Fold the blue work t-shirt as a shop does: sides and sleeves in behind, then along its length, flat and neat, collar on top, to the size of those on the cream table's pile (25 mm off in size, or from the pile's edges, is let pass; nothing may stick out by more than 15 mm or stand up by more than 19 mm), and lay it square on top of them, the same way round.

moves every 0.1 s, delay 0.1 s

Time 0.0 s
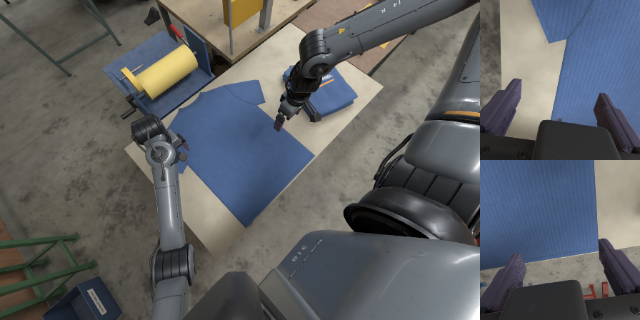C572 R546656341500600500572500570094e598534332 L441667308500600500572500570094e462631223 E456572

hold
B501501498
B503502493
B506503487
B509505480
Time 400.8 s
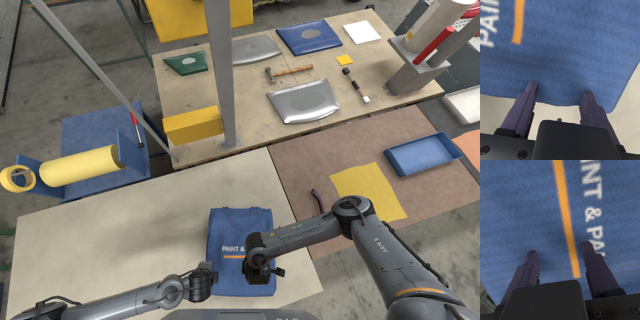C569 R515719222500600500500500600055e579630260 L471719213501600500500500400055e388632198 E500569

hold
hold
R500501500
hold
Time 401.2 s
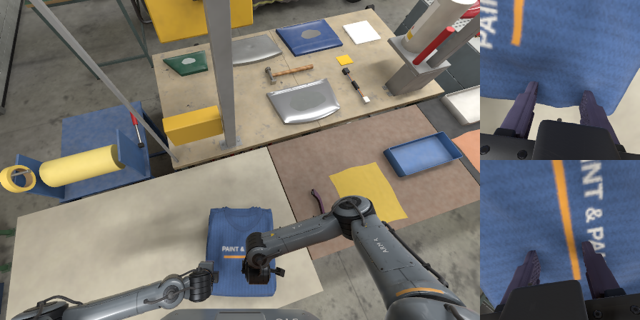C569 R515720222500600500500500600055e579630260 L471720213501600500500500400055e388632198 E500569

hold
hold
L500501500
L500501499
L500501499
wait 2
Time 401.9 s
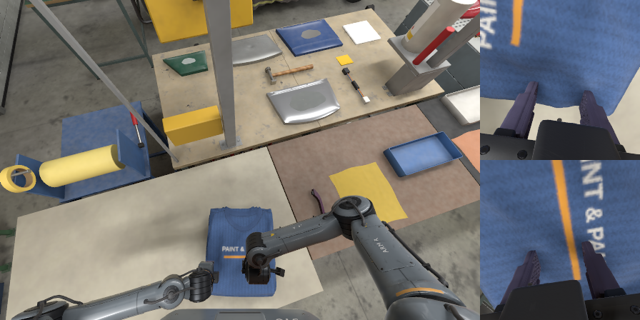C569 R515720222500600500500500600055e579630260 L471720213501600500501500400055e388632198 E500569

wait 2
R500501500 L500501500
R500502500 L500502500
hold
R500501499
hold
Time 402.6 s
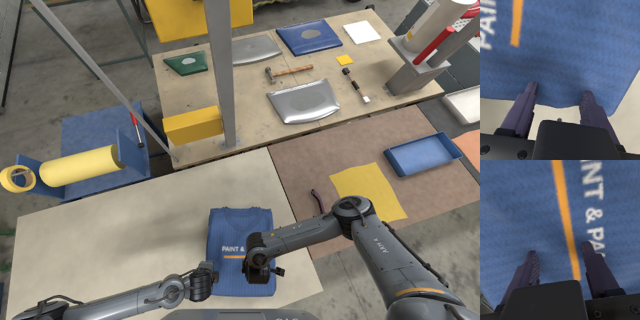C569 R515720222500600500500500600055e579630260 L471721213501600500500500400055e388632198 E500569

L500501499
R500502500
L500502500
hold
hold
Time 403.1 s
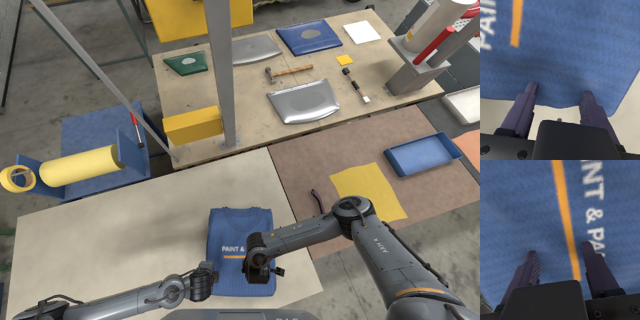C569 R515721222500600500500500600055e579630259 L472721213501600500500500400055e388632198 E500569

hold
hold
L500502499
R500502499
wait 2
R500501500
hold
R500497500 L500498500
R500492500 L500494500
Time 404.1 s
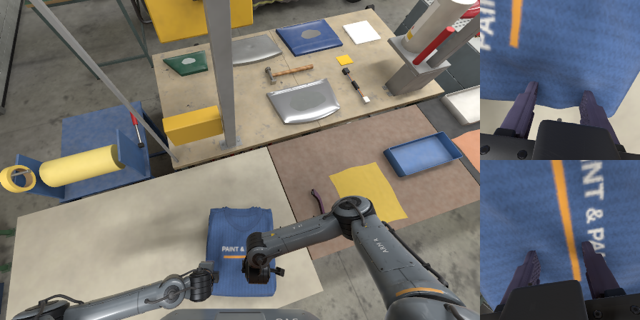C569 R515721222500600500500500600055e579630259 L472721213501600500500500400055e388632198 E500569

R500487500 L500490499
R500482500 L500486500500501501500
R500478499e493494510 L500482500
R500475500e486488517 L500478500
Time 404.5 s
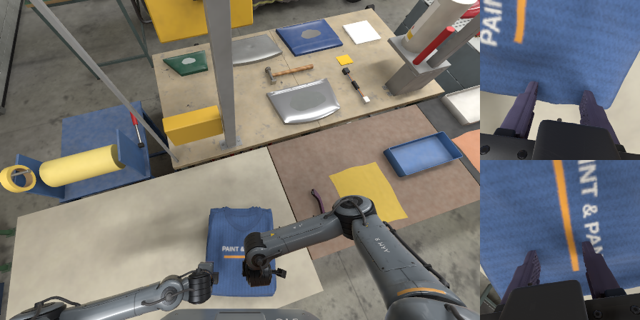C569 R516714222500600500500500600055e579629260 L471716213500600500500500400055e387631198 E500569

R502475500501500500500e485485520 L499477501
R505477498e486484519 L499478501
R510478497e488482519 L499478500
R513478497500500500513e489480519 L497478501500500500513
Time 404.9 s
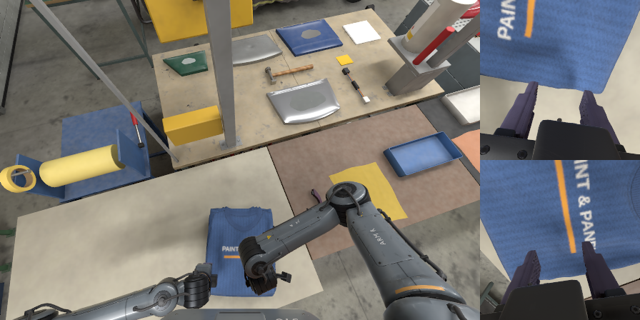C569 R517703222499600501500499600055e573623268 L471706213500600500500500400055e385629195 E500569

R516479495e488477520 L495479502
R519480493499500499524e486474520 L494478502500500500524
R521481493e486472519 L493478502
R524482493500500500521e486473517 L493479502500500500516
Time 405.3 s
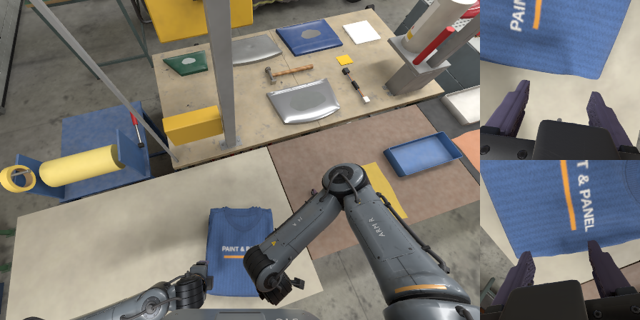C569 R525694219499600500500500600076e568613276 L469696213500600500499500400079e383626189 E500569

R524485493500500500500e487477514 L493481503
R521488493499500499504e490482510 L494484502500500501503
R516491495e496489505 L495488502
R511494497e500495502 L497492502
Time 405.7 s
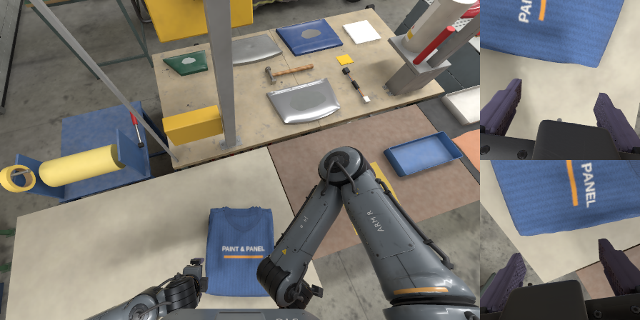C569 R535687216500600500500500600094e563603283 L466687214500600500499500400093e381623185 E500569

R506498498500500500500
L499499500
hold
hold
R500499504 L500499505
